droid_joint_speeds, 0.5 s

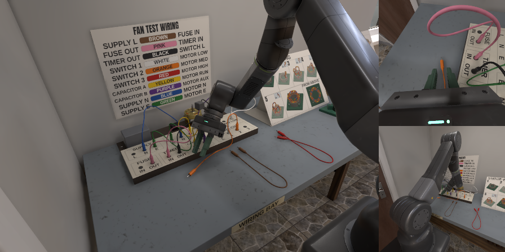R joints 4 56 86 -139 -65 -141, 557 149 888, -24 61 -76, 93 36 0, 24. Torso joints 480. Base. Camera 30 431 1335, 78 -38 -49, -48 -88 -9

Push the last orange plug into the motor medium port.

[-0.13, 0.15, 0.04, 0.11, 0.17, -0.12, 0.79, 0.000, 0.000, 0.000, 0.000]
